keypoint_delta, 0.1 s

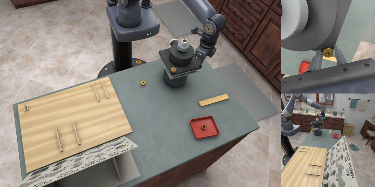R 311 749 681, 0 100 0, 61 0 79, 35. Base. Camera 1782, 3 83 55, 100 -3 0

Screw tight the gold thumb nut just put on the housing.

R500499500502500499498500502 B500500500
